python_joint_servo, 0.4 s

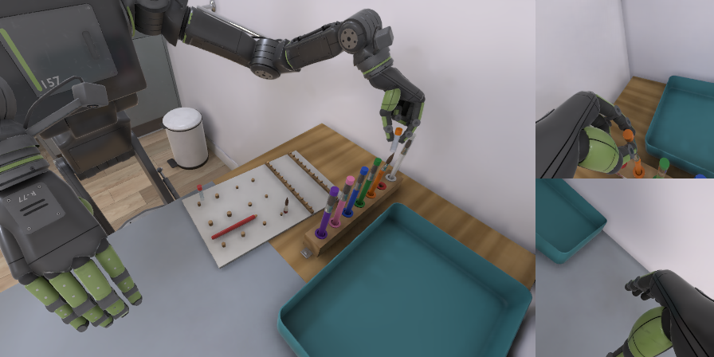R joints 73 34 -57 109 -132 99 -122, 524 -130 245, 0 0 -100, 100 0 0, 96, tips 15 -12 123, 21 106 124, 4 106 125, -13 107 122, -28 104 102. L joints 52 45 -18 79 40 -76 54, 641 421 227, 31 -36 -88, -76 -65 0, 0, tips 16 -38 124, 23 -58 125, 7 -45 64, -10 -43 56, -22 -42 51. Torso joints 426. Base. Camera 769 -98 570, -48 49 -73, 70 71 2
right.servo_j([1.269, 0.599, -0.989, 1.899, -2.297, 1.729, -2.134])
right.gripper.move(0.096)
right.move_thumb(0.015, -0.012, 0.123)
right.move_index(0.021, 0.106, 0.124)
right.move_middle(0.004, 0.106, 0.125)
right.move_ring(-0.013, 0.107, 0.122)
right.move_little(-0.028, 0.104, 0.102)
left.servo_j([0.900, 0.787, -0.320, 1.371, 0.706, -1.329, 0.939])
left.gripper.move(0.000)
left.move_thumb(0.016, -0.038, 0.124)
left.move_index(0.023, -0.058, 0.125)
left.move_middle(0.007, -0.045, 0.064)
left.move_ring(-0.010, -0.043, 0.056)
left.move_little(-0.022, -0.042, 0.051)
torso.move(0.426)
base.move(0.000, 0.000, 0.000)

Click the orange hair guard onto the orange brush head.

right.servo_j([1.269, 0.599, -0.989, 1.900, -2.296, 1.730, -2.134])
left.servo_j([0.883, 0.768, -0.328, 1.363, 0.686, -1.301, 0.949])
left.move_thumb(0.017, -0.054, 0.117)
left.move_index(0.019, -0.043, 0.119)
left.move_middle(0.007, -0.045, 0.062)
left.move_ring(-0.010, -0.043, 0.055)
